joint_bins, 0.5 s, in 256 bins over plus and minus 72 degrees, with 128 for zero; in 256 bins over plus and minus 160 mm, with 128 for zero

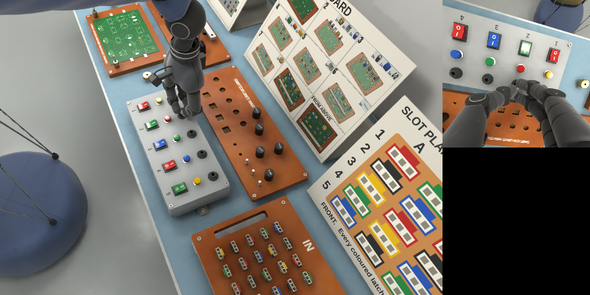R joints -28 130 14 114 -57 28 44, 627 -504 77, -6 7 -100, -4 100 7, 0, tips 0 -10 177, 15 9 179, -15 7 177. Torso joints 566. Base. Camera 393 -1055 779, 30 48 -83, 85 -52 1

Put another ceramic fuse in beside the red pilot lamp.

128 128 128 128 128 128 128 12 128 121 128 128 136 129 128 134 128 128 128 128 128
